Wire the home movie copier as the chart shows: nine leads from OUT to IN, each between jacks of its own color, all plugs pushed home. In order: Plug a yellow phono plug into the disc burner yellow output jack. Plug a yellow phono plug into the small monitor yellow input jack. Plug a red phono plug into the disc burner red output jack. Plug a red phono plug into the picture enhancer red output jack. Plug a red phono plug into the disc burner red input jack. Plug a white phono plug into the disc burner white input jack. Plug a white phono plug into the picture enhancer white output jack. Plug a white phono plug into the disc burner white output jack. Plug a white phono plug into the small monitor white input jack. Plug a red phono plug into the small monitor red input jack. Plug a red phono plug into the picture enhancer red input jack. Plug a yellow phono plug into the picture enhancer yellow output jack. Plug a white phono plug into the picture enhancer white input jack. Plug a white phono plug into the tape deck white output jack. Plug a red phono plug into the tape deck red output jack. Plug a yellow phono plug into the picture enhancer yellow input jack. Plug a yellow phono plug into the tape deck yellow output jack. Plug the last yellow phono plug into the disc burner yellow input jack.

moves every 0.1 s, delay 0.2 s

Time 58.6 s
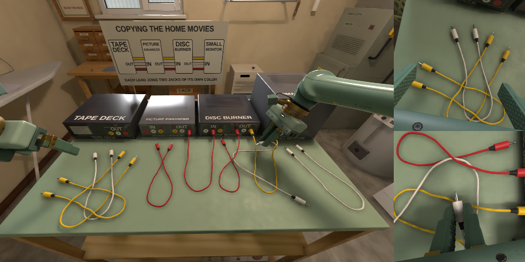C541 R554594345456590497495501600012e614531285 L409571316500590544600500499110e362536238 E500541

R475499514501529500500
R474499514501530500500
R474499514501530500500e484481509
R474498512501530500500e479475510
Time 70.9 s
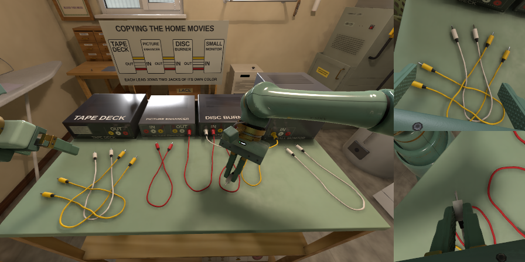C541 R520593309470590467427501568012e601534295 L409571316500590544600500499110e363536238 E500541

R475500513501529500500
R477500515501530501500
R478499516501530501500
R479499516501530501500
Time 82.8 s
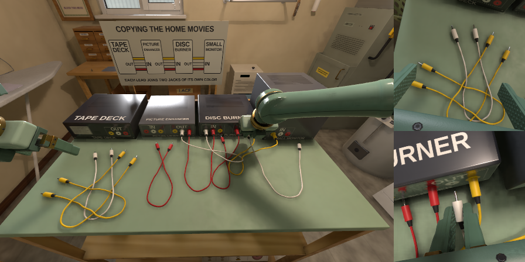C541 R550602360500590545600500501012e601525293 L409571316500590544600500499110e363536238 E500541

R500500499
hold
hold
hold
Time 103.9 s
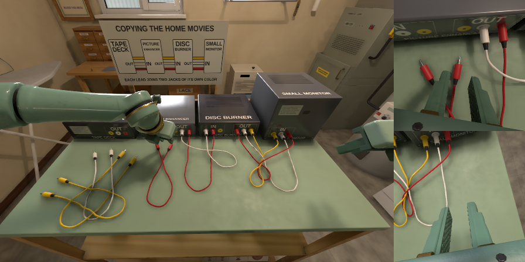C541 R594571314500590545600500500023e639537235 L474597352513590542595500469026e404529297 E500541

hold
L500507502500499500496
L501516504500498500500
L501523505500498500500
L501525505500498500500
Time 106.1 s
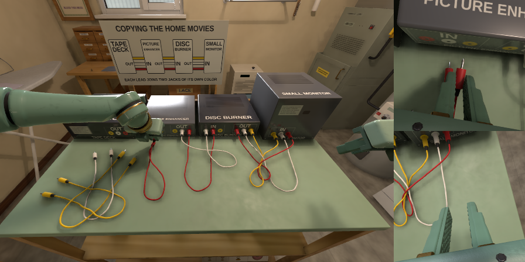C541 R594571314500590544600500500023e639537235 L456600358502590544600500496012e398531294 E500541

L486504503
L494502501500499501500
hold
hold
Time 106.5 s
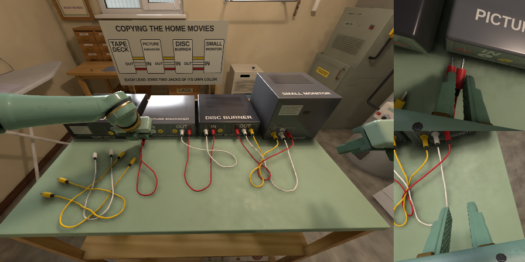C541 R594571314500590544600500500023e639537235 L449602360499590544600500503012e395532292 E500541

hold
L500500500
L500500502501501500500
L500499504
L500499505
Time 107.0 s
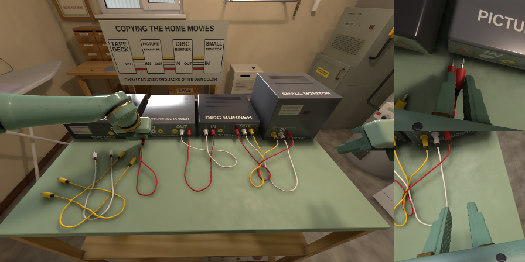C541 R594571314500590544600500500023e639537235 L449602361499589545600500502012e395532292 E500541

L500499505
L500500505
L500499505
L500499506
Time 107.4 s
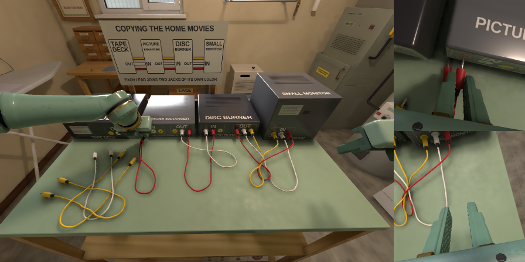C541 R594571314500590544600500500023e639537235 L449602363499589545600500502012e396532293 E500541

L500499506
L500499507
L500499508502501500500
L500499507
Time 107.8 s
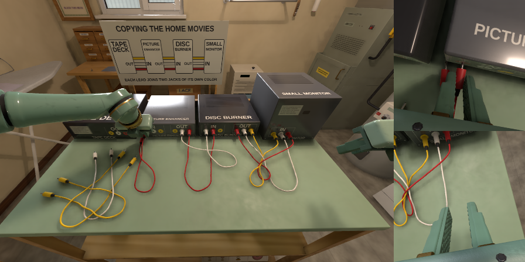C541 R594571314500590545600500500023e639537235 L448602365499590544600500502012e398533294 E500541

L500499509
L500499510503500500500
L500499510
hold
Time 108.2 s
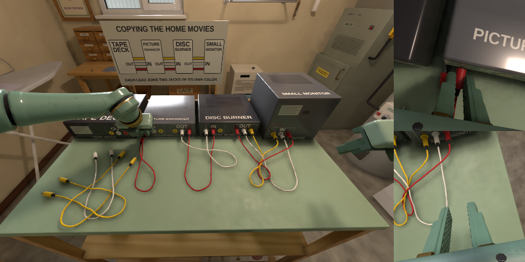C541 R594571314500590545600500500023e639537235 L448602367499590544600500502012e398533295 E500541

hold
L500499506
hold
L500499505
L500499502
L500499500502500499510
L500499500501500499507
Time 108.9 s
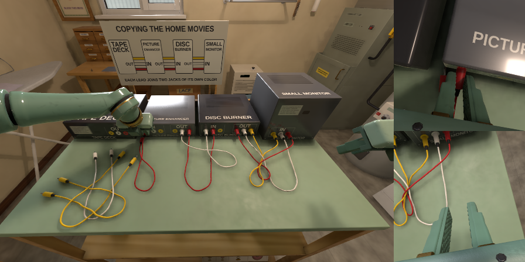C541 R594571314500590544600500500023e639537235 L448602366499589545600500502014e398533294 E500541

L500500499501500500500
hold
L500498498
L500493497
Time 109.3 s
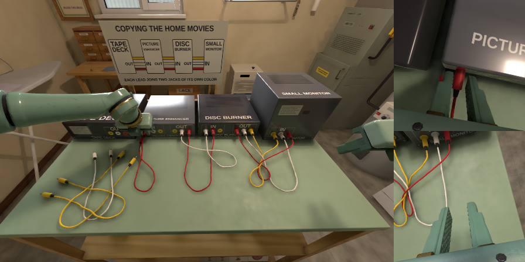C541 R594571314500590544600500500023e639537235 L448602366499589546600500502019e398533294 E500541

L498488491500502500500
L497484483499505500500
L495486473499508500500
L493490463499512500500
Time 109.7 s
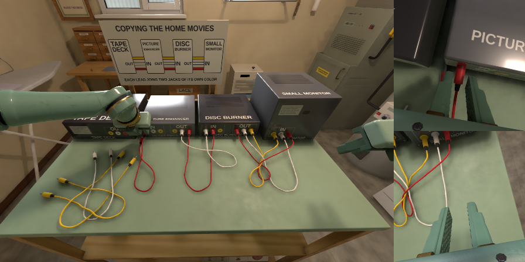C541 R594571314500590544600500500023e639537235 L448598363501589546600500498019e394531291 E500541

L492496456499514500507
L492499454499515500500
L493502457498514500500
L494505463498511500500
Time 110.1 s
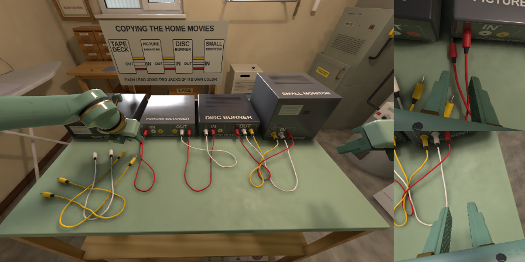C541 R594571314500590544600500500023e639537235 L444595344510589545597501477026e383529281 E500541

L495507472499507500500
L497506482
L499504491
L500502496
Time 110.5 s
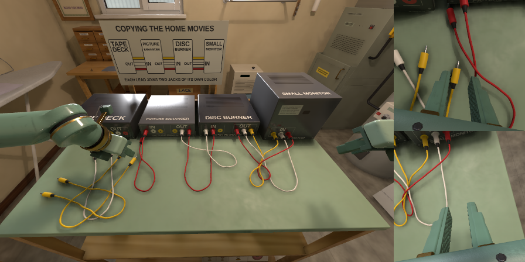C541 R594571314500590544600500500023e639537235 L443597335513589543595500469026e376531273 E500541

hold
hold
hold
L500507503500500500496
L499515506
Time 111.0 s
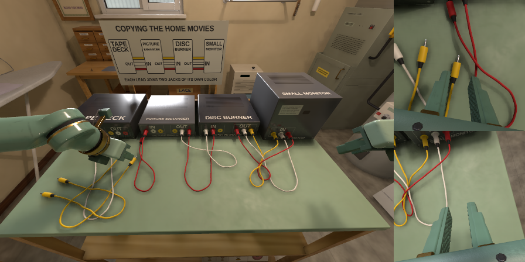C541 R594571314500590544600500500023e639537235 L442598334513590543595500469026e376531272 E500541

L499522507500499500500
L500524506
L500519504
L500511501e502502503
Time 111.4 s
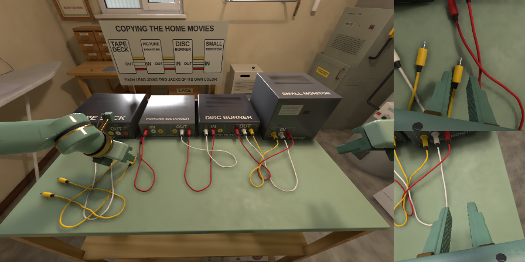C541 R594571314500590544600500500023e639537235 L442606336513590542595500470022e378535275 E500541

L500505499
hold
hold
L500499500500500500478
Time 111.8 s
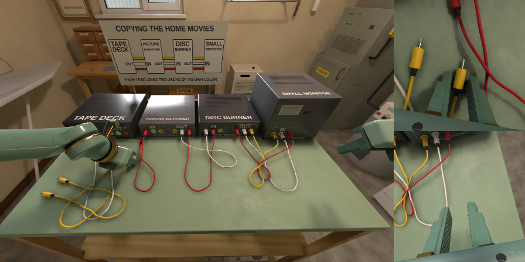C541 R594571314500590544600500500023e639537235 L442610337513590543595500470022e378535276 E500541

hold
hold
hold
L500499500
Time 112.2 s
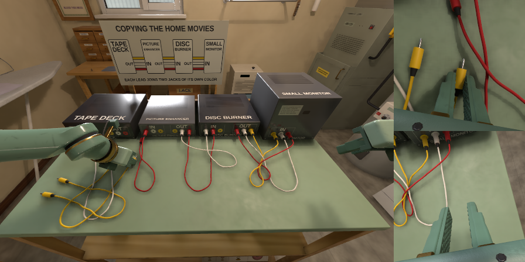C541 R594571314500590544600500500023e639537235 L442609337513590543595500470012e378535276 E500541

L500495500
L500489500
L501479500
L504472502
L510469507500498500500
